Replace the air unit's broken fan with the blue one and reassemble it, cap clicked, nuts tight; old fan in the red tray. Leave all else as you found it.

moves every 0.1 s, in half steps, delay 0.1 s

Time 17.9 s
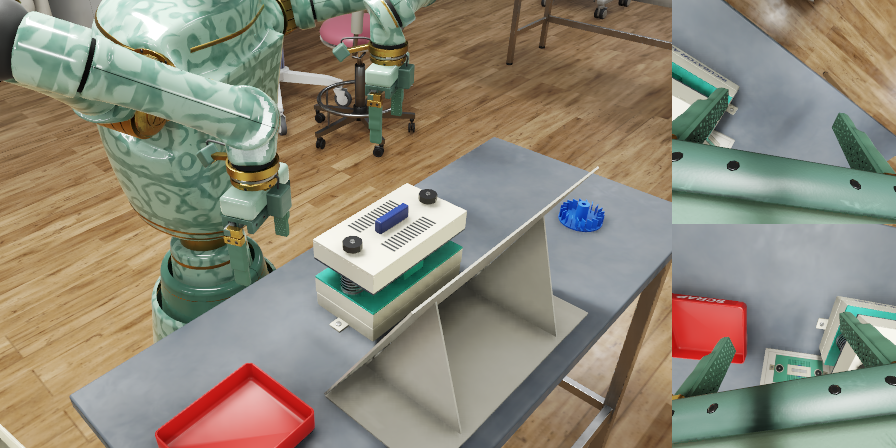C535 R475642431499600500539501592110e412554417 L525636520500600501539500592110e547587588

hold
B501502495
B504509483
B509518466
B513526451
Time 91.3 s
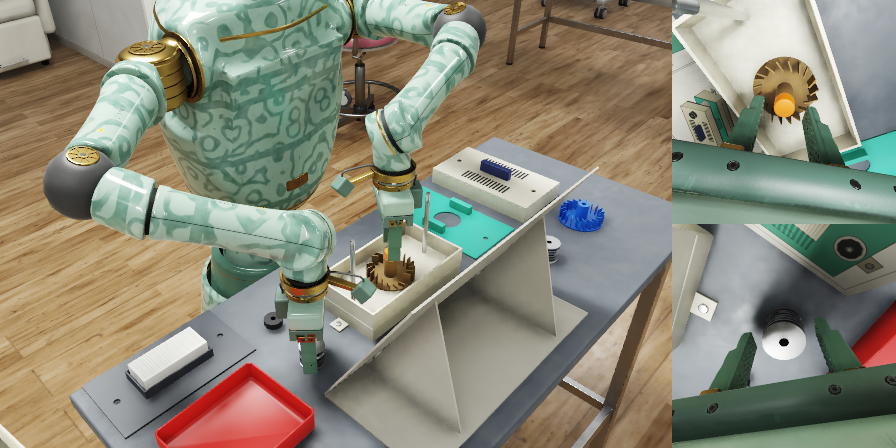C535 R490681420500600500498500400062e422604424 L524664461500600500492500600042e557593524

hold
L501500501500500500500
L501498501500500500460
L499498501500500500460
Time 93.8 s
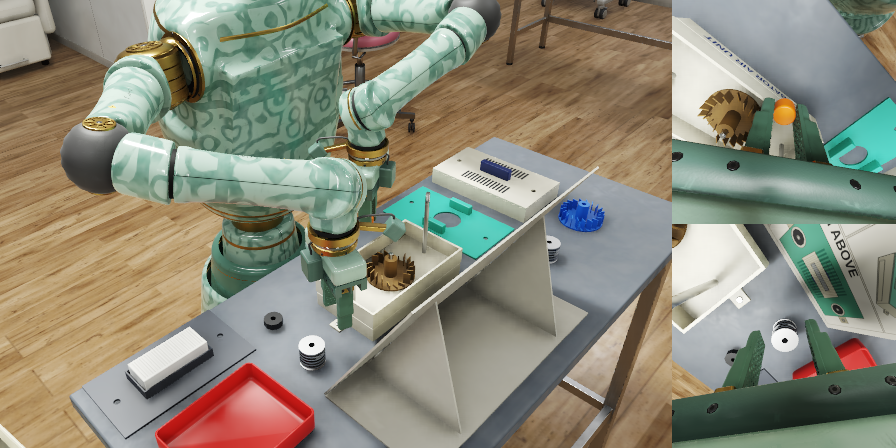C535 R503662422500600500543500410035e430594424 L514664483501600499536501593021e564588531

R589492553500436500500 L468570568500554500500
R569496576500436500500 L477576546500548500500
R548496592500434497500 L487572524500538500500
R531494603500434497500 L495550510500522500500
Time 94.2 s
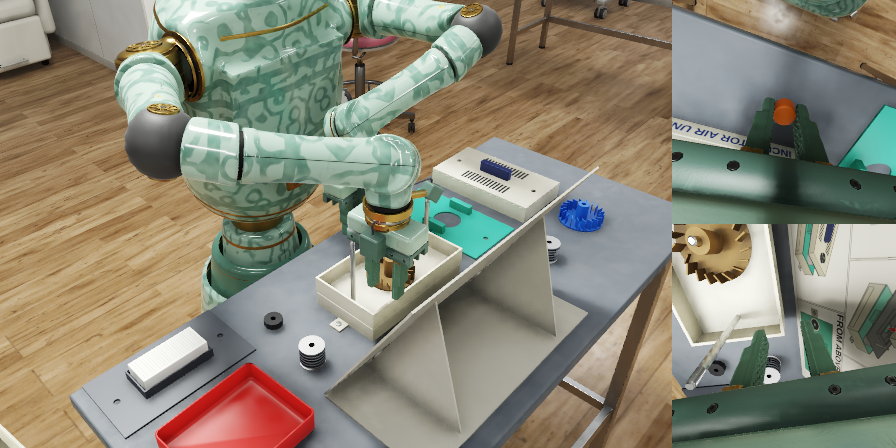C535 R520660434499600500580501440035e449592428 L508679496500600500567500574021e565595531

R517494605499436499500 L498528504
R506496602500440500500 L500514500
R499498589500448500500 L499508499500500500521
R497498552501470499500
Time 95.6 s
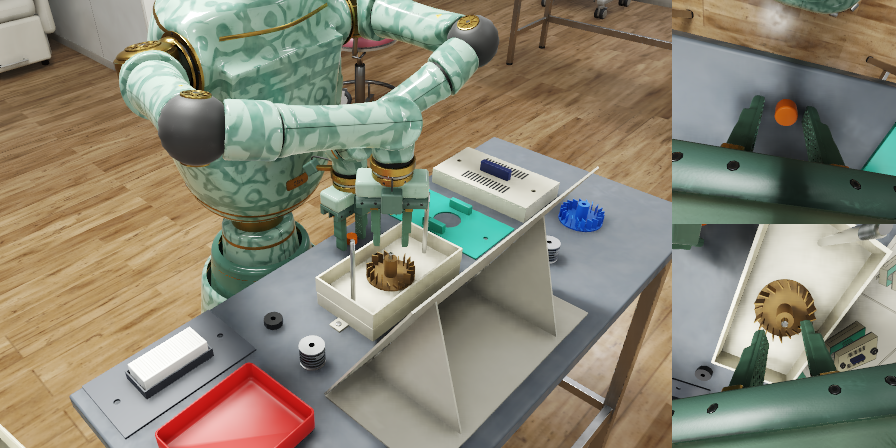C535 R523660460500600500600500490035e459590432 L508684496500600500572500569041e564599530

R500558500
R500538500499502499500
R500518500
R500506503500500500500
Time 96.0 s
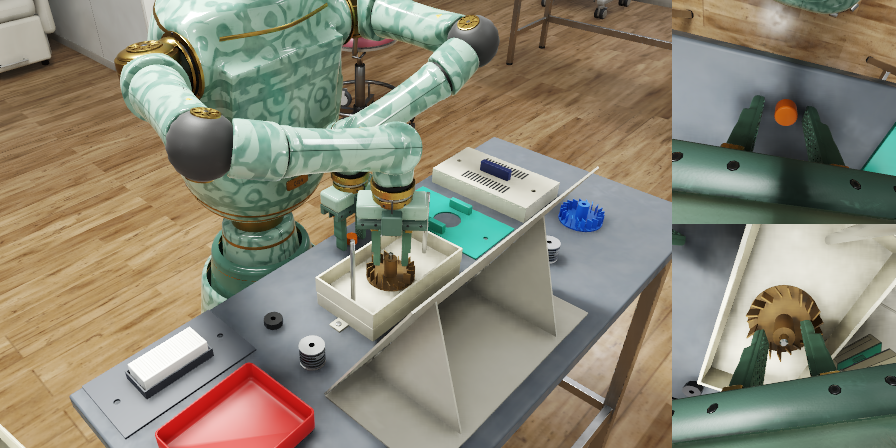C535 R524670460500600500599500490035e460596432 L508684496500600500572500569041e564599530

hold
R500498500500500500465
hold
hold
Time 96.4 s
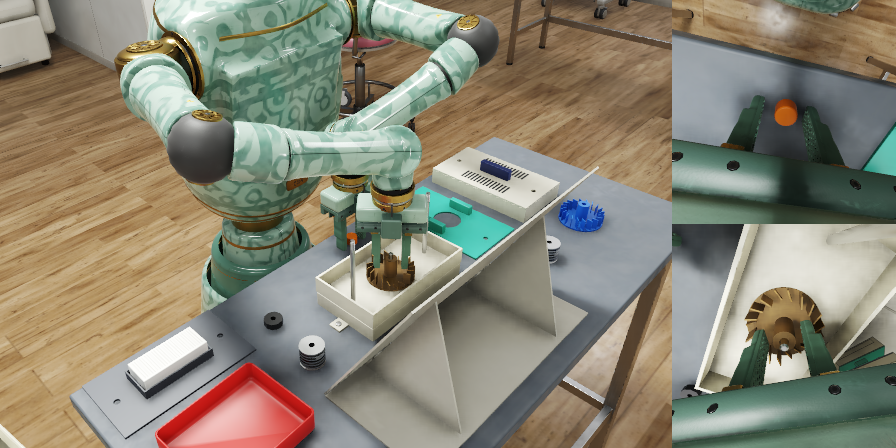C535 R524671460500600500599500490027e460596432 L508684496500600500572500569041e564599530

hold
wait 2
R500466503
R499432501
R499410501
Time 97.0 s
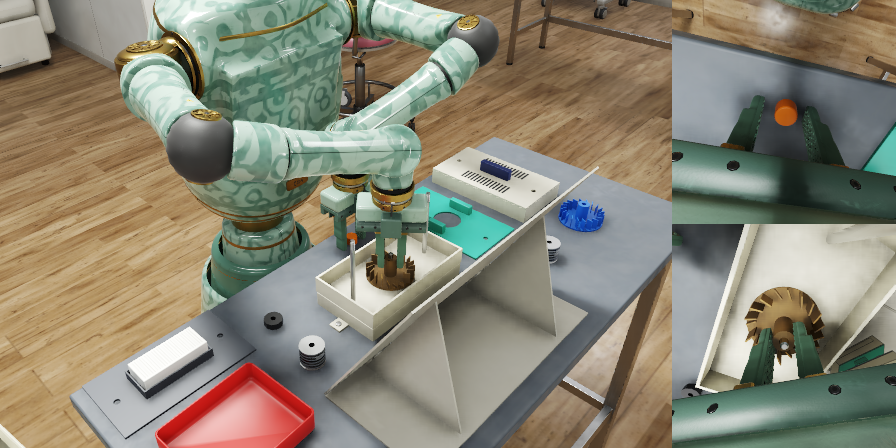C535 R524669460500600500599500490021e460595432 L508684496500600500572500569041e564599530

R500404500 L503496503
R496394496 L506464503500494500500
R489390488 L514430503500488500497
R474396470 L541418505500484500500
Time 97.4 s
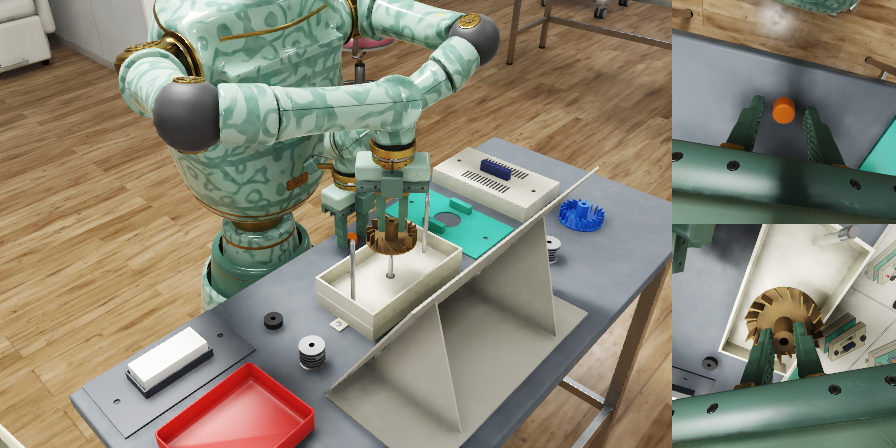C535 R523649459500600500599500490021e457583432 L508682496500600500571500571042e565597530

R459414451 L569426509500480500497
R447446432 L595446510500476500500
R436480418 L606468513500476500497
R430512412 L611486513501478499500
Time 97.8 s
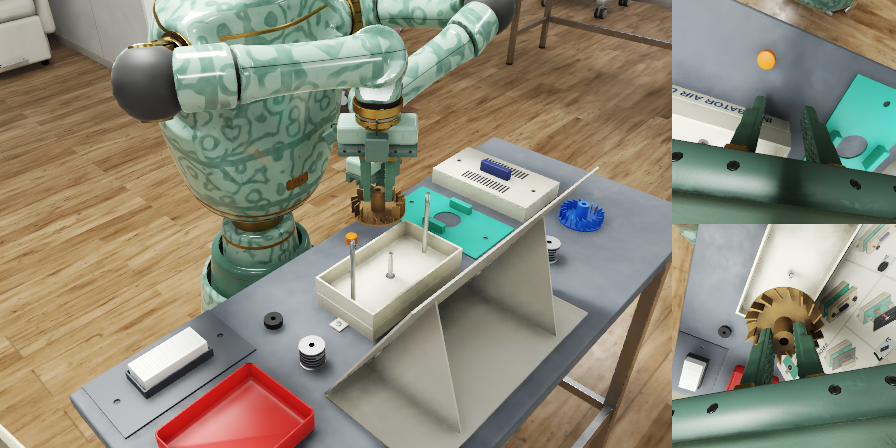C535 R516631450501600500599499490021e446574431 L522667498500600499560501580038e574587542

R430530412499500501500 L614494513501478499500
R433540415 L614498513501476499500
R434544416 L614500516500476500500
R433544415 L614502513500478500500
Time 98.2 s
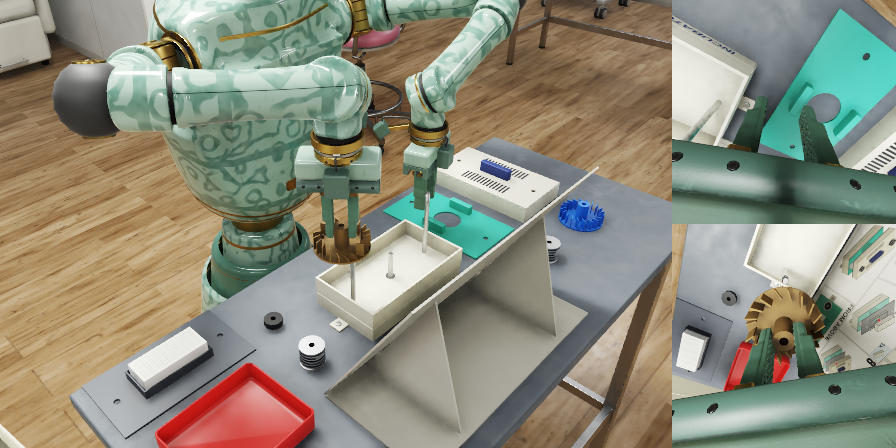C535 R502636431500600501599500490021e429577427 L545665501500600500546500589035e583586558

R433544415 L614504513501478499500
R433544415 L611502513500476497500
R434544416 L613502515500476497500
R436544418 L613502515501476499500
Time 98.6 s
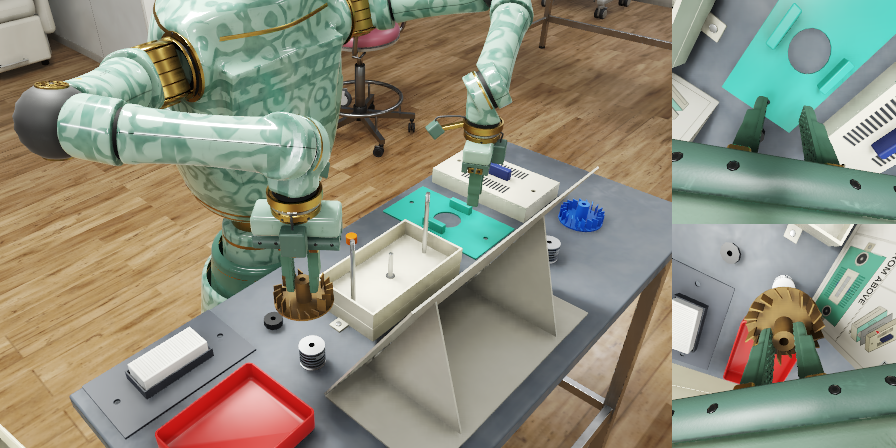C535 R488646414500600501599500490021e417584426 L569666503499600500531500595035e587587569

R436546418 L613502515500478500500
R436550418 L611502513499478499500
R437552422 L613502515500476497500
R448558436 L611502513501476499500
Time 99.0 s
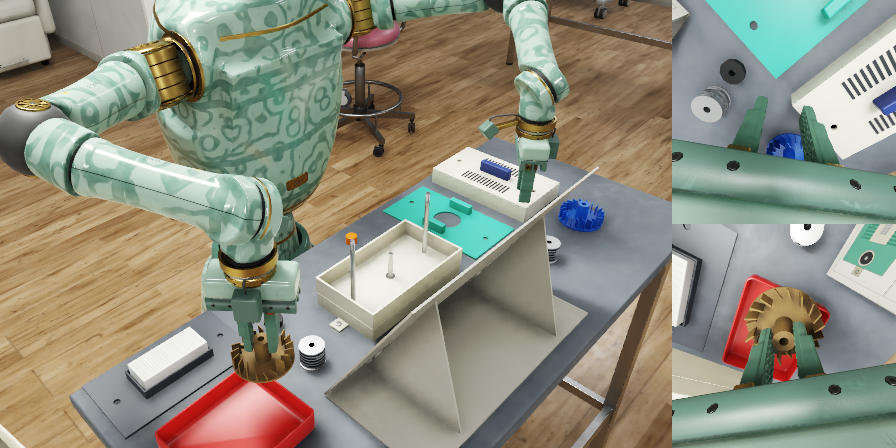C535 R474656396500600501599500490021e410589426 L593667506499600500514501599035e588589575

R460558449 L610502512500478500500
R480538473497500500500 L604502511499480499500
R495512491e499500501 L590500511499482499500
R500498500e503490500 L554498507500488497500
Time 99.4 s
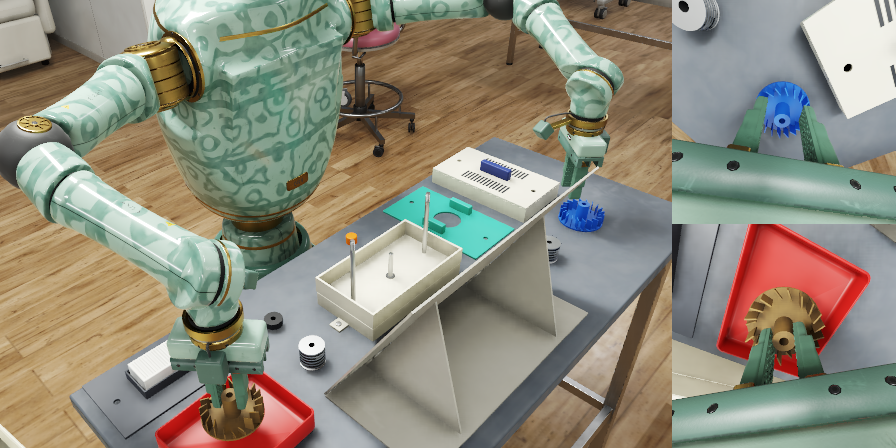C535 R465667385500600500599501490021e408594426 L616667509499600500498500600035e588592573

Re504496499
L500500497
hold
R500502503 L500504500
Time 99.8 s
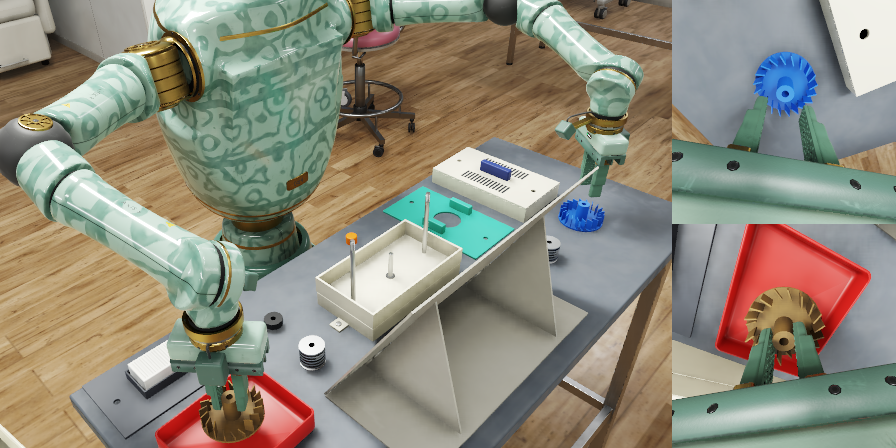C535 R465667385500600500599500490021e409594426 L623667509500600500493500600035e588593570

R501522504 L496532501
R500544503 L494560503
R500548503 L496560501
R500538500 L499540501
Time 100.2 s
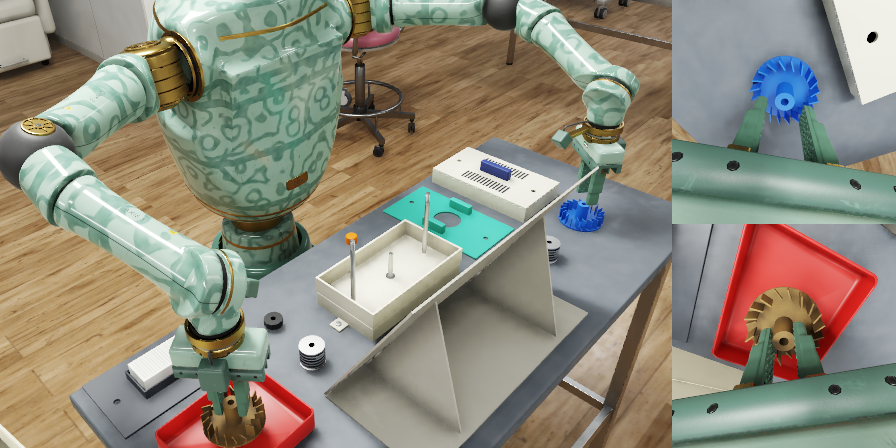C535 R465671386499600500599501490021e409595426 L622674510500600500493500600035e588597570

R500524500 L499518501
R499516501
R500510503
R499506501
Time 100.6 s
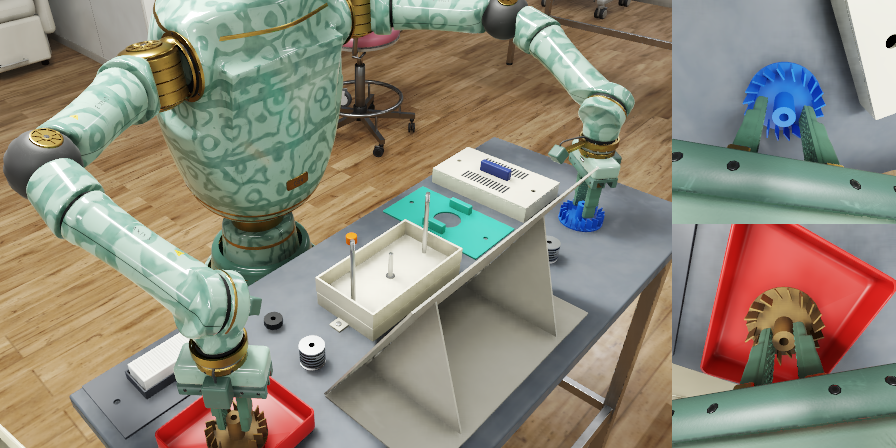C535 R465678385500600500599500490021e410598425 L622679510500600500493500600035e588600569

hold
hold
R500502500500500500514 L500498500500500500465
hold
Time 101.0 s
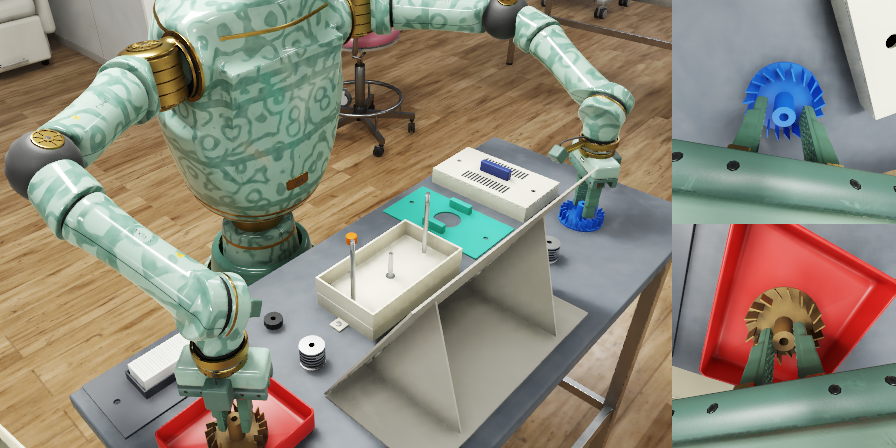C535 R465678386499600500599501490023e411598425 L622679510500600500493500600035e588600569

hold
hold
hold
R499498501
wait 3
R501460504500518500500 L492462494
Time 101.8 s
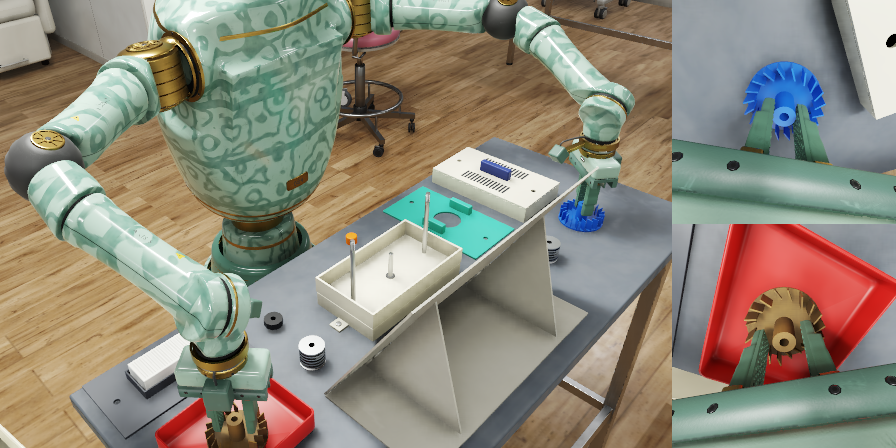C535 R465679386500600500599500490035e411599425 L622679510500600500493500600021e588600569

R507424510501540499509 L482426487
R522414535501566499500 L461410473
R541434561500584500509 L442420459
R559464579501592501500 L428432444
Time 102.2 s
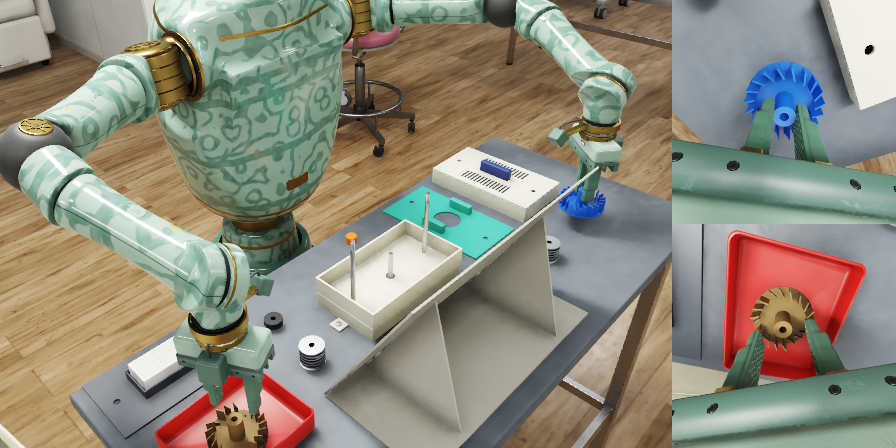C535 R467667389500600500593500464044e408594426 L618667507501600500493501600021e588593570

R564490588503596500509 L420444438
R565508592503598500500e530502494 L414454435
R564518591501596499500e540504493 L411458435499500501500
R557526581500588500500 L411462438
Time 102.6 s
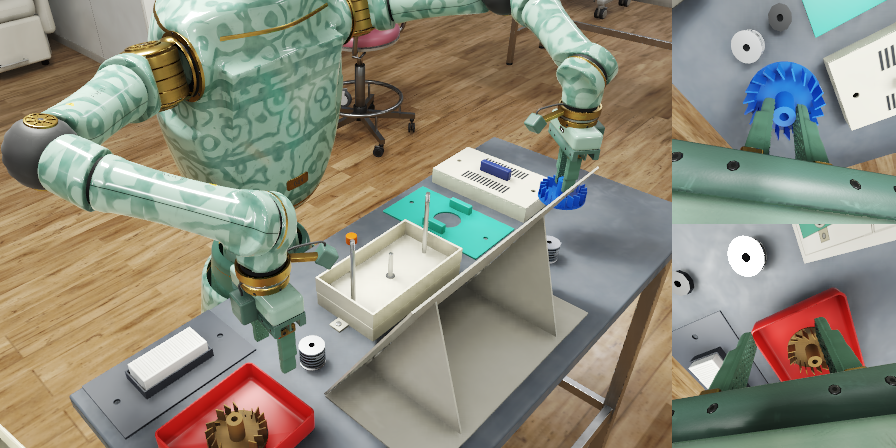C535 R481663406500600500549500413062e413593425 L602655494501600500493500600021e585586563

R546530566501576499500 L408464441
R527520540501546499500 L404464445
R508508514501518499500 L401464448
L399462452
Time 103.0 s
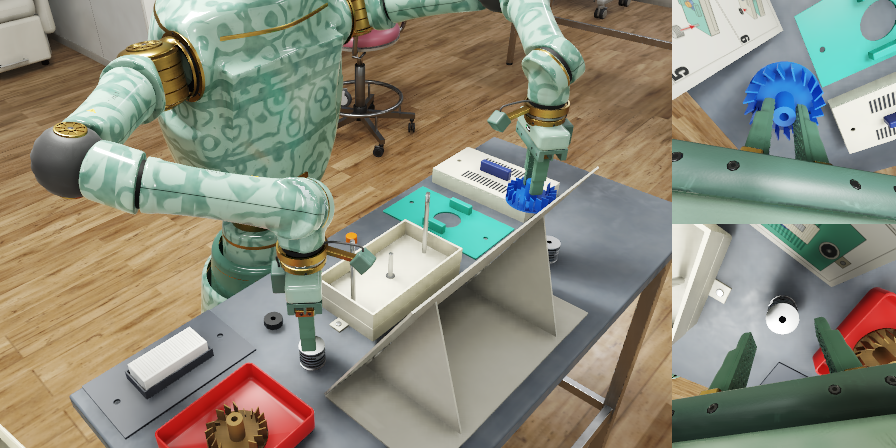C535 R490668420500600500500500400062e420596424 L583648482501600500493500600021e579581553

L398462456
L398464462
L396464466
L392466470
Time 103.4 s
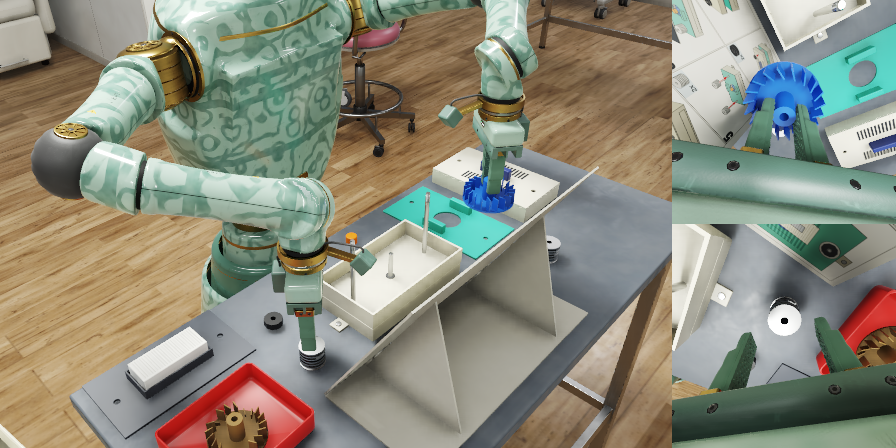C535 R490669420500600500498500400062e420596424 L562640472501600500493500600021e572576543

L390472471
L392490473
L396514474500500503500
L410548478
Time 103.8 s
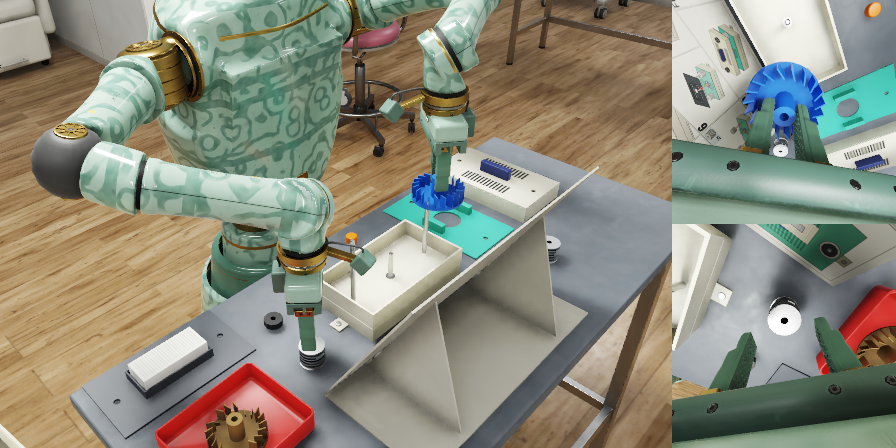C535 R490669420500600500498500400062e420596424 L540635466501600500492500600021e562573534

L431576482
L458592490
L480588497
L494556500
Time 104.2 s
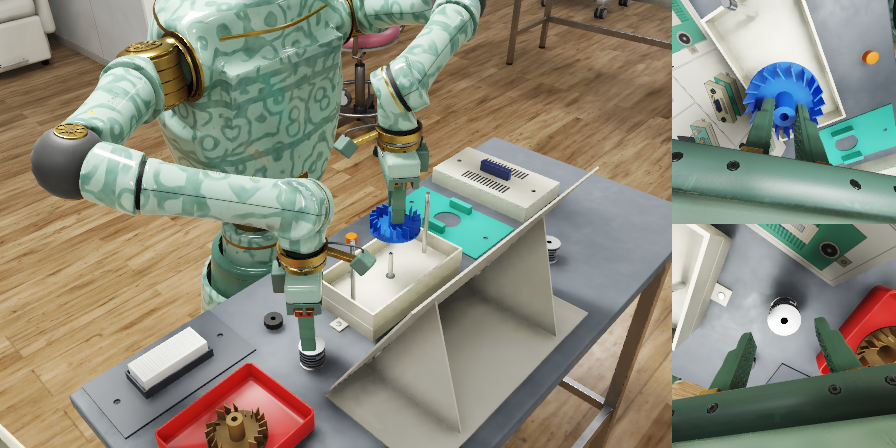C535 R490669420500600500498500400062e420596424 L525649462500600500493500600021e556581526

L500520500
hold
hold
L500504503
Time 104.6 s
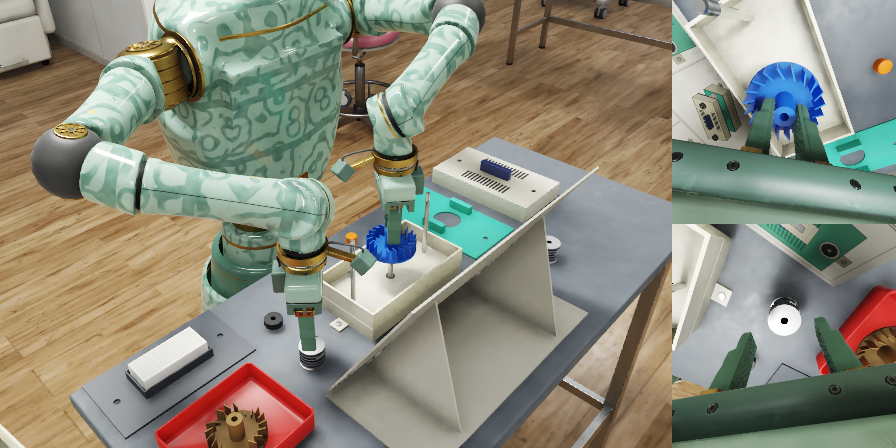C535 R490668420500600500498500400062e420596424 L524656461500600500493500600021e556586525

L499510501
L499514501
L500514500
L500512500
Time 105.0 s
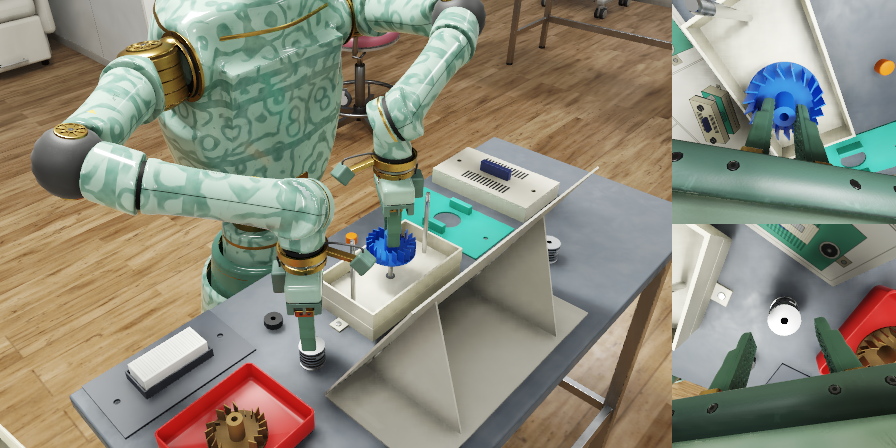C535 R490669420500600500498500400062e420596424 L524658461500600500493500600021e556587524

L500510500
L499506501
hold
hold
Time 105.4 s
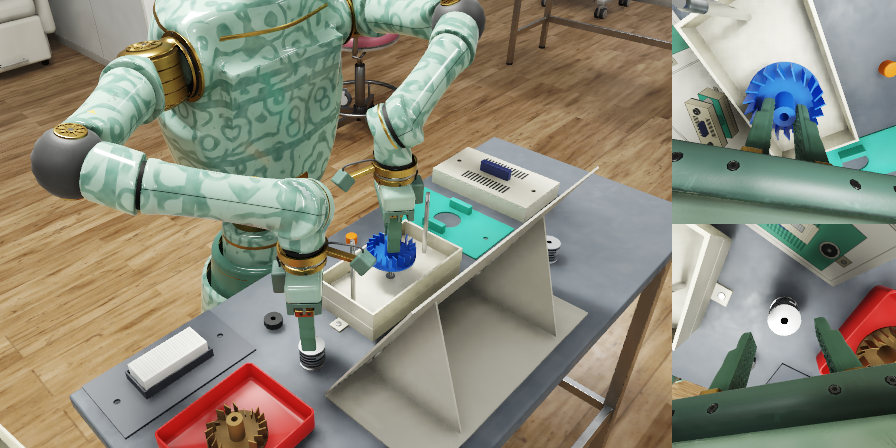C535 R490669420500600500498500400062e420596424 L524661461500600500493500600021e556588524

hold
L500528500
L500554500
L500554503
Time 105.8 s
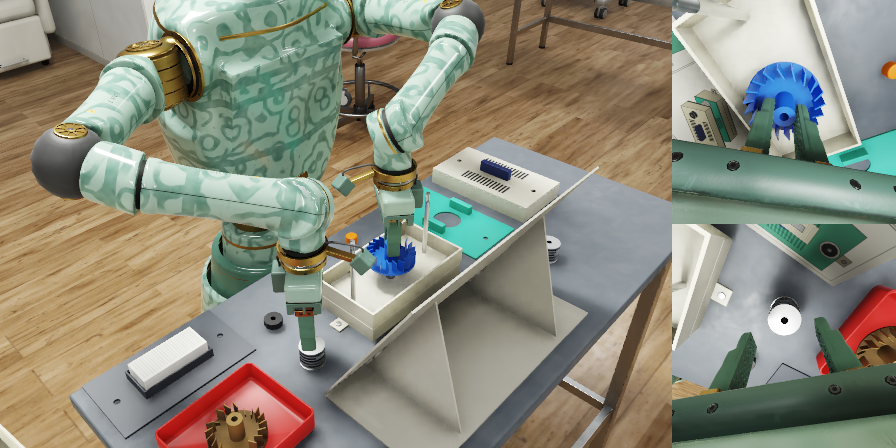C535 R490668420500600500498500400062e420596424 L524665461500600500493500600021e556590524

L500534500
R500498503 L499516501
L500508500499500499514
hold
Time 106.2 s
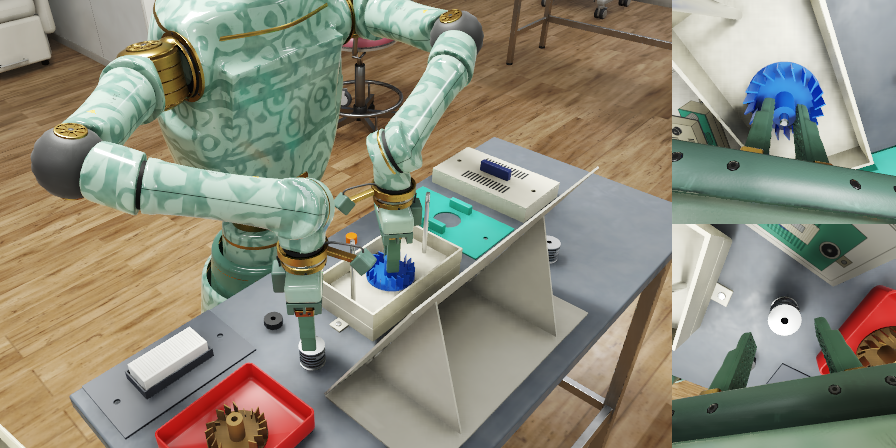C535 R490668420500600500498500400062e420596424 L524671461500600500493500600021e556595523

hold
hold
hold
hold
R500532500 L497460506500512500500
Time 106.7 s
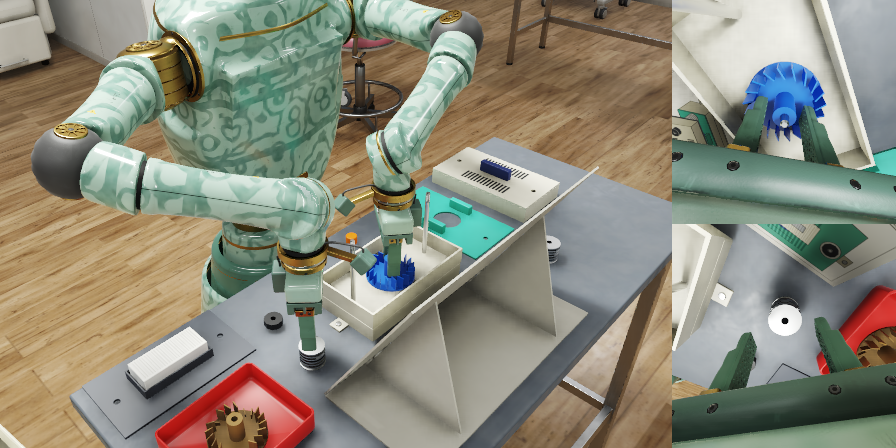C535 R490669420500600500498500400062e420596424 L524672461500600499493501600035e556595523

R500562500 L492424515500526500503
R499562501 L480422543500540500500
R500538500 L465446574501548499505
R501516501 L456480594501554499500
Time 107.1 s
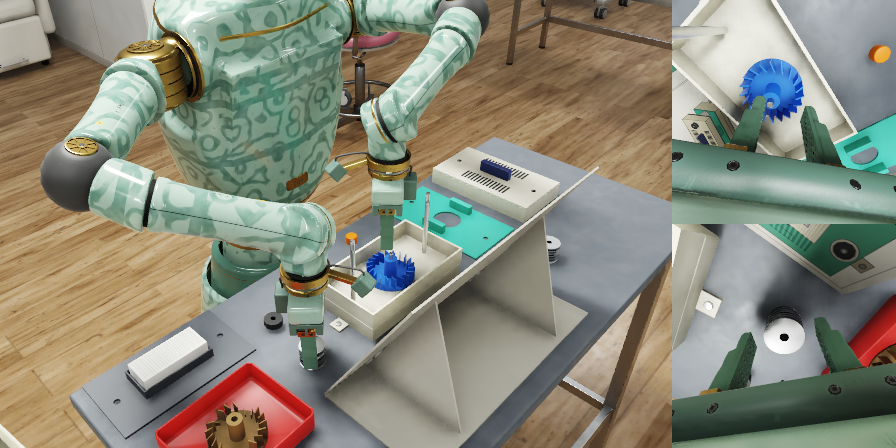C535 R490679420500600500498500400062e422601424 L521659467500600499514501599040e558587526

R499504501 L453510602500556500500
R499500501 L455534601501556501500
L458548592503556500500
L465564574503552500500
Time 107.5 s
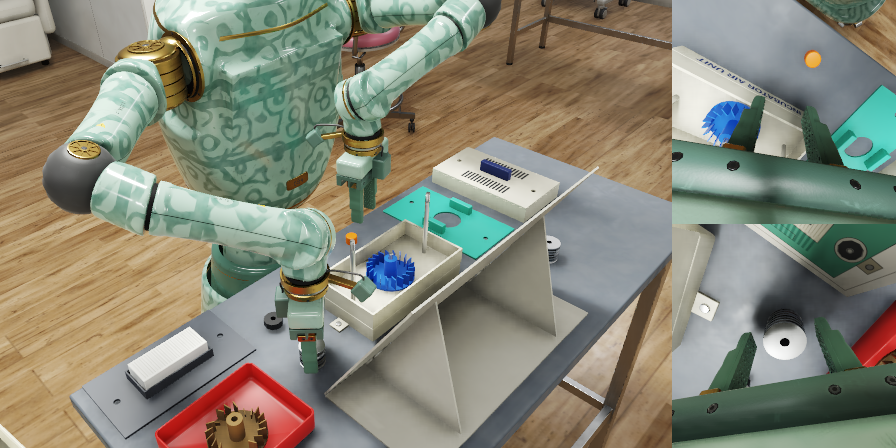C535 R490680420500600500498500400062e422602424 L512662488500600499551501586040e564583532

R500498500500500500460 L476572550501544499503
R500498500500500500460 L487548527500526500500
R500498500500500500460
hold
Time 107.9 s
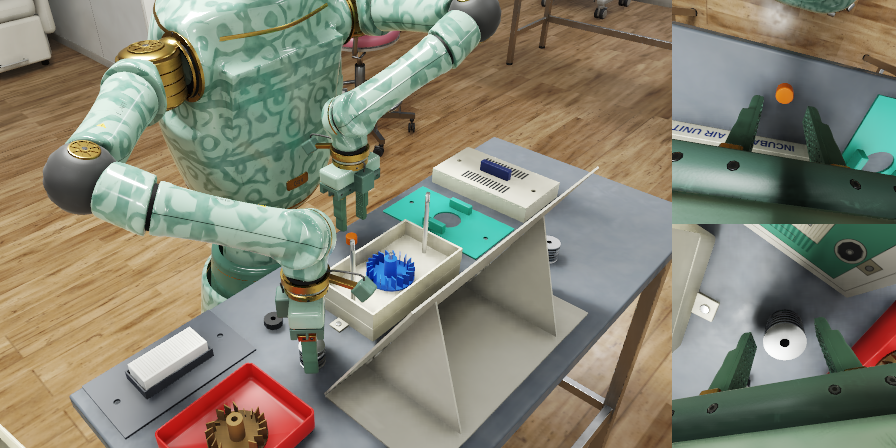C535 R490680420500600500499500400062e422602424 L508673497500600499572500570043e564588531

hold
R499500501500500500460 L500500500
R499500501500500500490
R500500500500500500490
R500500500500500500490
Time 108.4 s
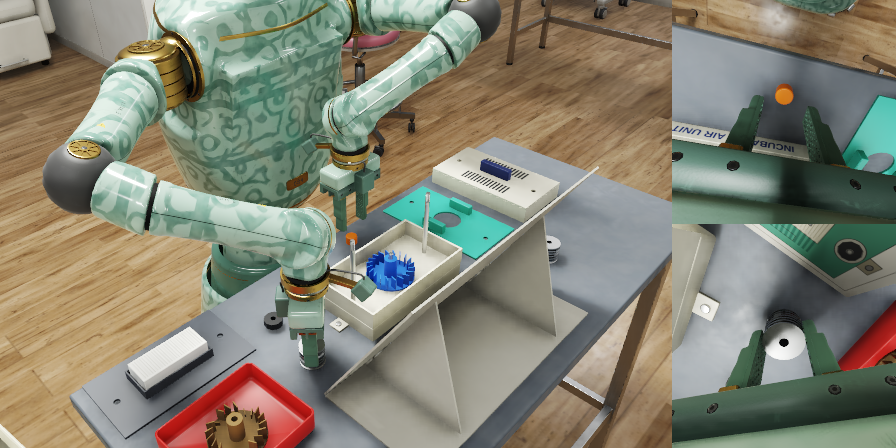C535 R490680420500600500499500400039e422602424 L508673497500600499572500570043e564588531

hold
hold
L499498501500502500500
hold
hold
L500500500
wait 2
L500530500
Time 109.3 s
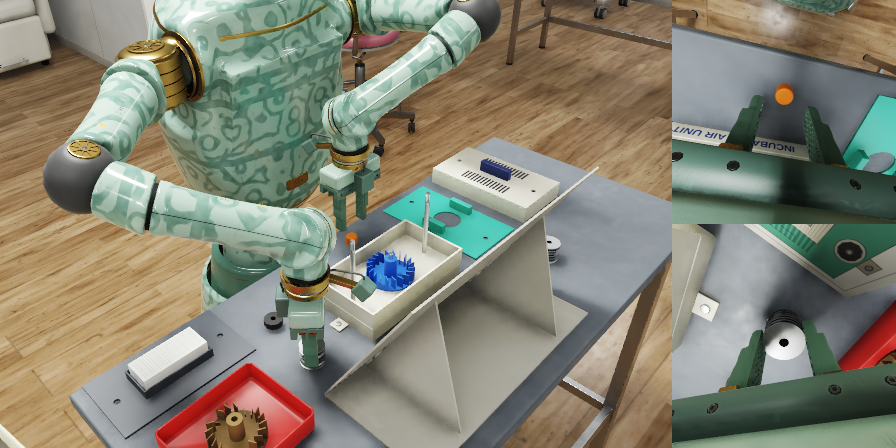C535 R490680420500600500499500400039e422602424 L508673497500600499572500569043e564588531

L501560501
L501558501
L500536500
R499500501 L500516500
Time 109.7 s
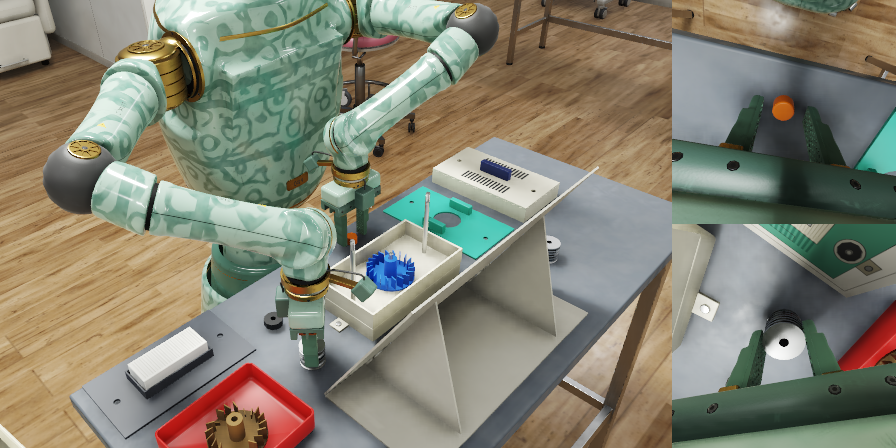C535 R491680420500600500499500400039e422602424 L508683497500600500572500569043e563594529

hold
hold
L499500501500500500460
L499500501500500500460
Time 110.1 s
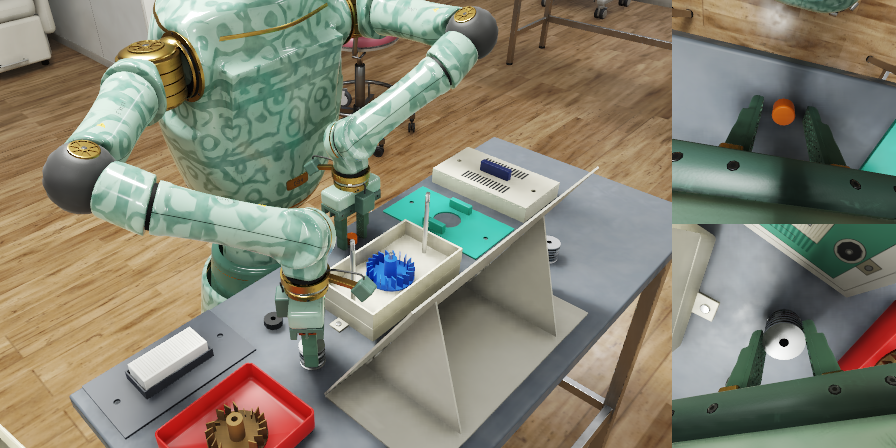C535 R490680420500600500499500400039e422602424 L508684497500600500572500569041e563595529

L500500500500500500474
L500500500
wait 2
L502464496500484500500
L506430486500468500500
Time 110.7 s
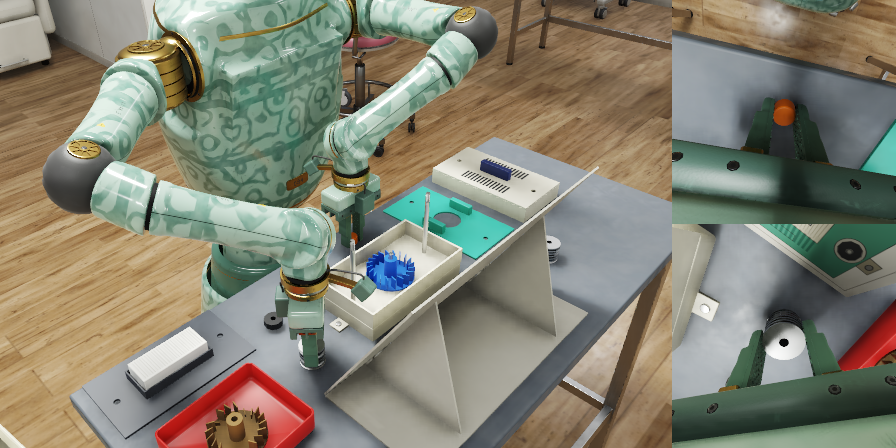C535 R490680420500600500499500400039e422602424 L508684497500600500572500569021e563595529

L515416466500456500500
L523422445500450500500
L533436427501446501500
L538452415501446501500
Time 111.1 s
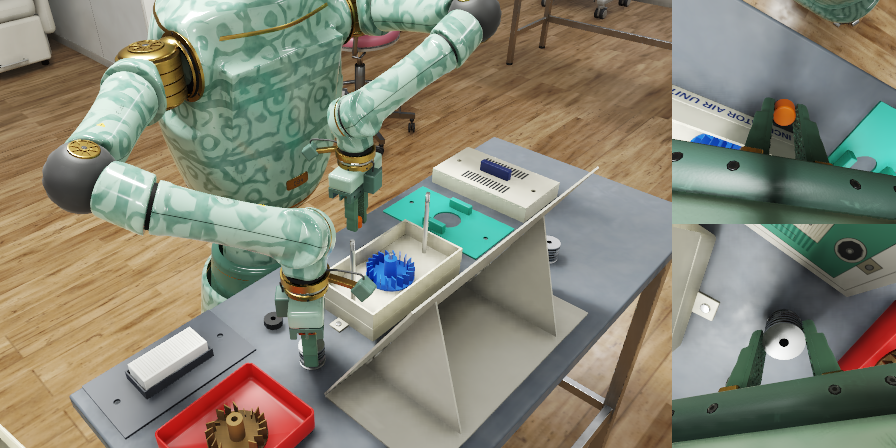C535 R490680420500600500499500400039e422602424 L511669490500600500549500587021e564587531

L542466408499446501500
L541476409497448500500
L538488418499452499500
L530498430499460499500
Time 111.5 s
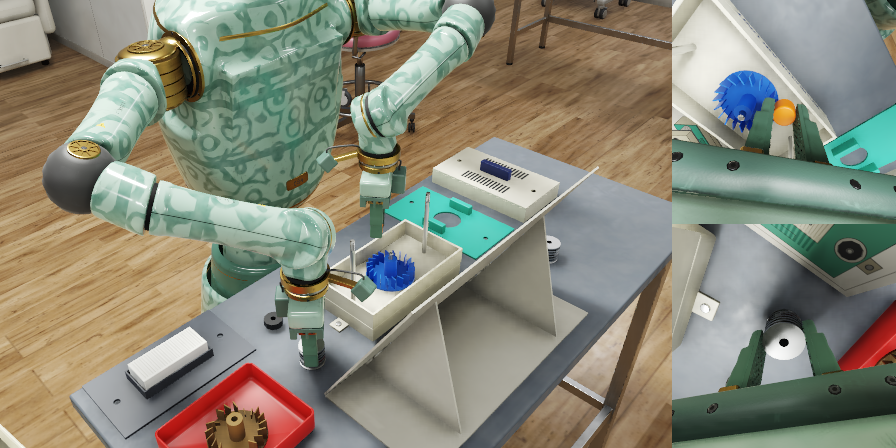C535 R490680420500600500499500400039e422602424 L520661471499600500512500599021e560586528

L518504458499476499500
hold
L500502500
hold
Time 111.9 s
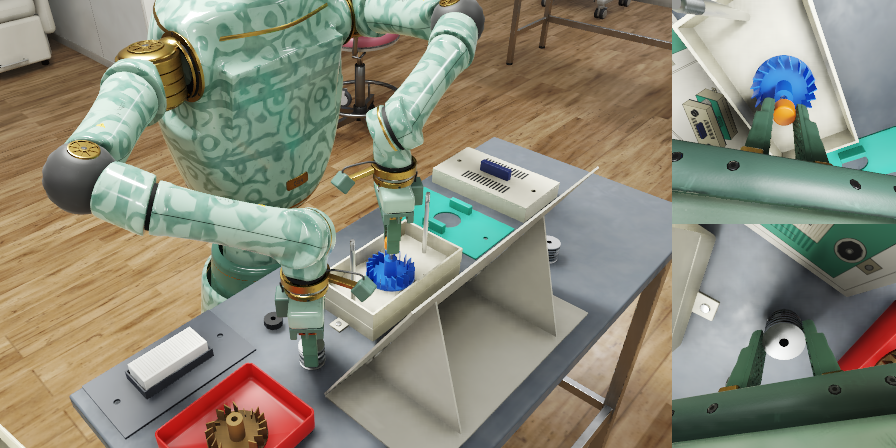C535 R490680420500600500499500400039e422602424 L524661461500600500492500600021e556588524

hold
L500506500
L500512500
L500514500
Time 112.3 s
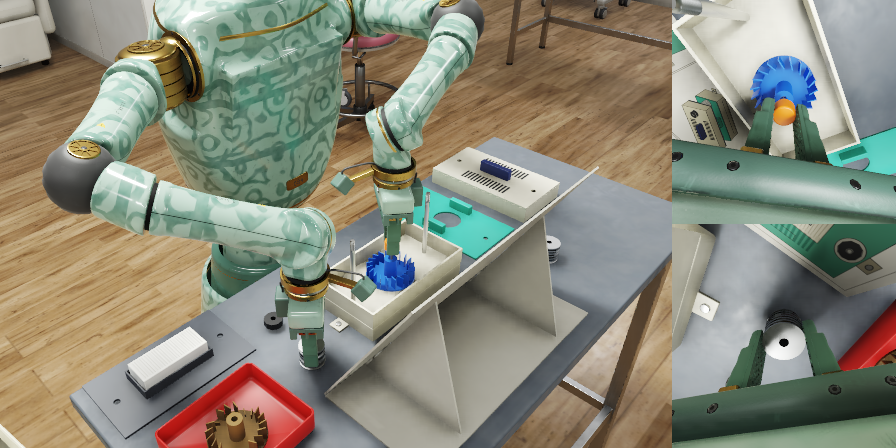C535 R490680420500600500499500400039e422602424 L524662461500600500493500600021e556589524

L500514500
L500512500
L499510501
hold
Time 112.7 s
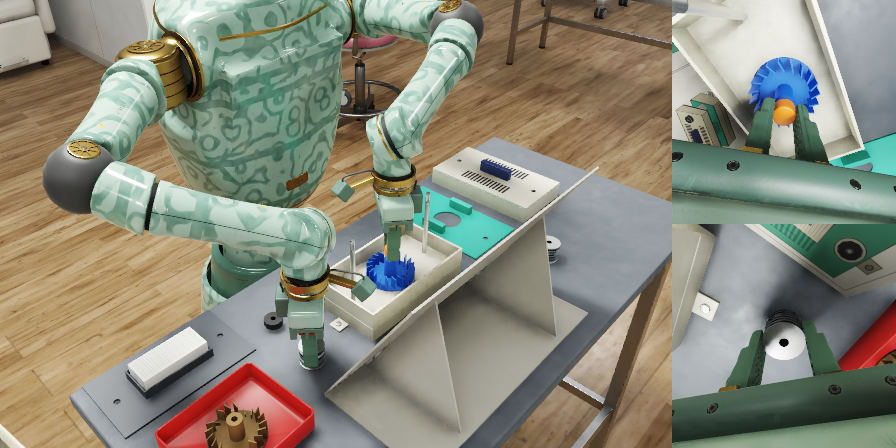C535 R490680420500600500499500400039e422602424 L524665461500600500493500600021e555591523

hold
hold
L500506500
L500512500
L500514500
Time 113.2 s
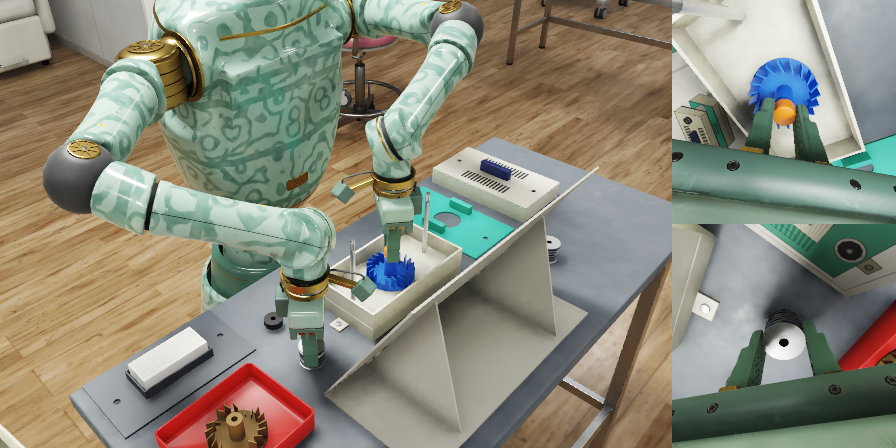C535 R490680420500600500499500400039e422602424 L524666461500600500493500600021e555591523

L499516501
L499524501
L499528501
hold
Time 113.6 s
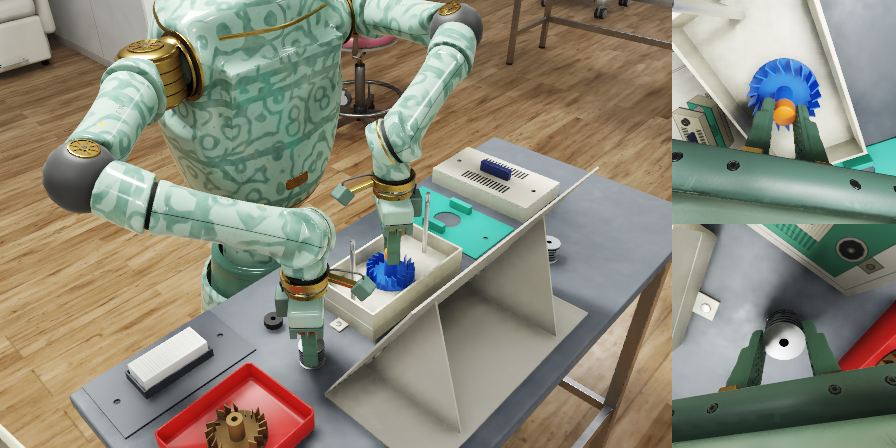C535 R490680420500600500499500400039e422602424 L524667461500600500493500600021e555592523

hold
L499510501
L499498501
L499494501
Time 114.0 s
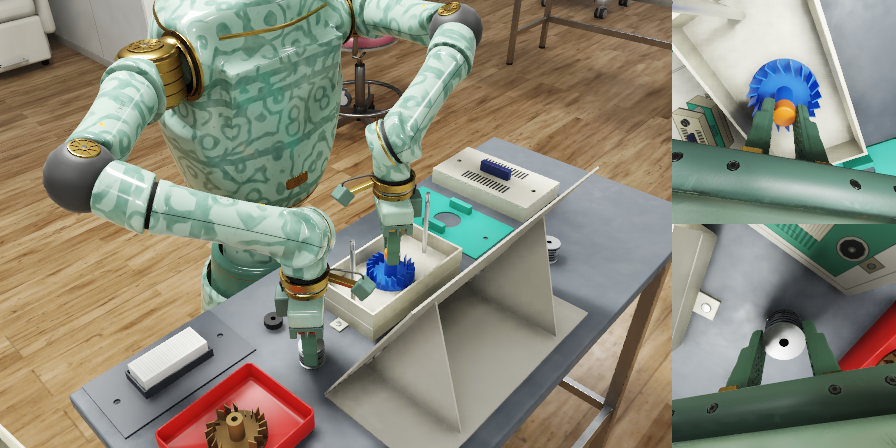C535 R490680420500600500499500400039e422602424 L524667461500600500493500600021e555592523

hold
hold
L499494501500500500521
hold
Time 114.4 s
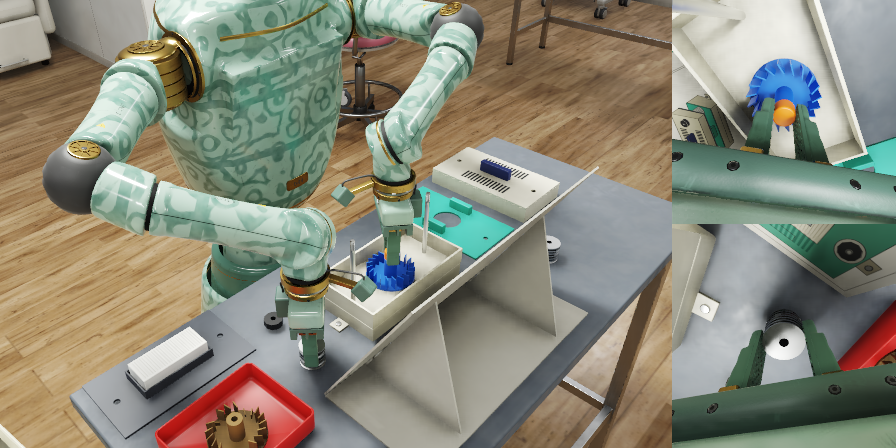C535 R490680420500600500499500400039e422602424 L524667461500600500493500600025e556592523

hold
hold
L503482503500488500500
L504450507500470500500
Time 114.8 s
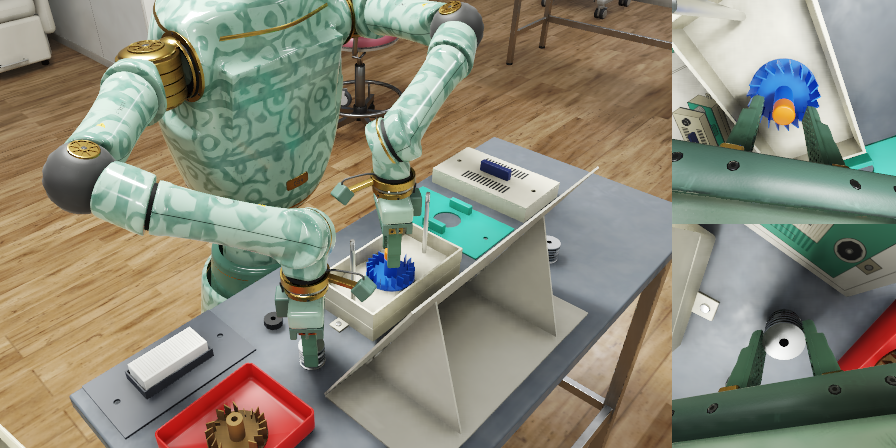C535 R490680420500600500499500400039e422602424 L524666462500600500492500600042e555591523

L515432524499446501523e529464528
L531438550499422501500e552466550
L546460572500406500531e566478564
L553484585501400501500
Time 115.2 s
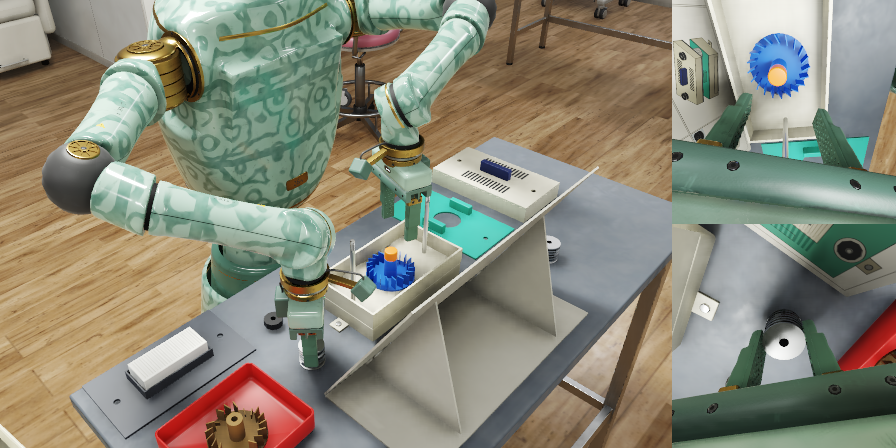C535 R490680420500600500499500400039e422602424 L529654469500600499450501586079e561585529

L555504591501400501523
L557516589501400501500
L555522591501400501500
L554528589501400501500
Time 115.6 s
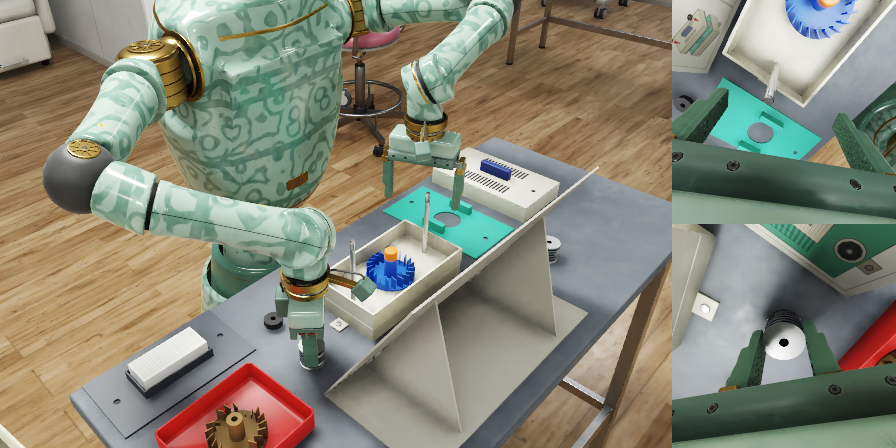C535 R490680420500600500499500400039e422602424 L540655487500600499405500531110e576585545

L554532589501400501500
L554536586501400501500
L549540578503406500500
L538548563501414499500
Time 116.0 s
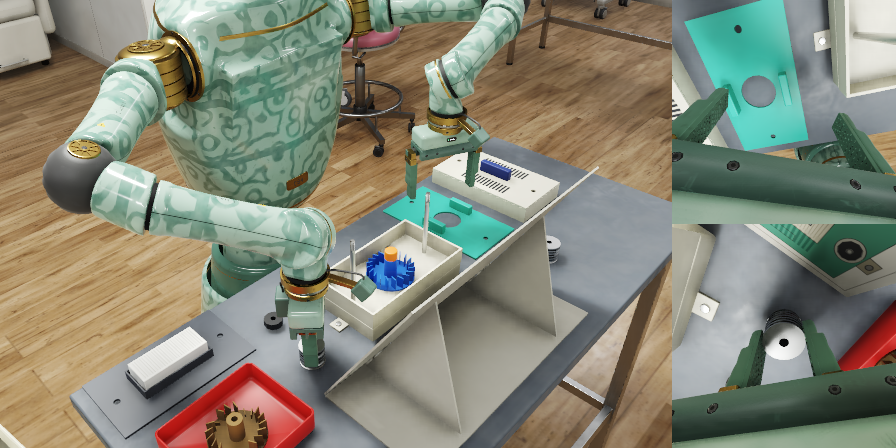C535 R490680420500600500499500400039e422602424 L551662505499600499408499460110e586591564

L526542542501436499500
L511522520500470500500
hold
L500498500500500500500
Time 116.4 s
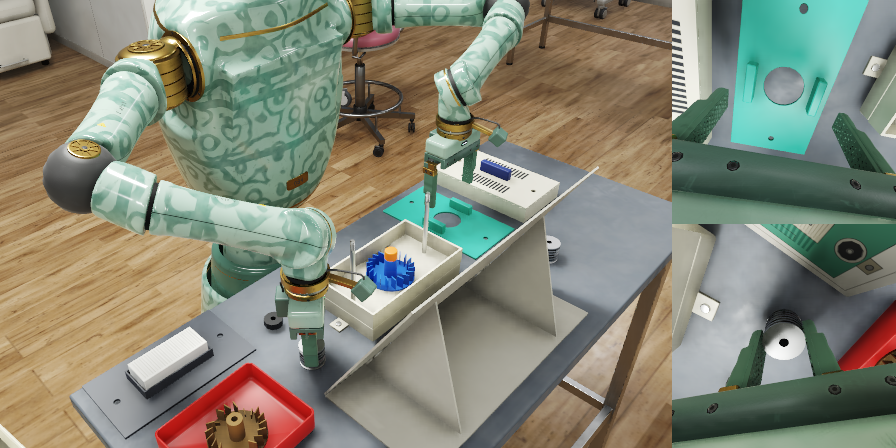C535 R490680420500600500499500400039e422602424 L556668512500600499429499430110e589597574

L500498500
L500512500
L499538501
L499556501
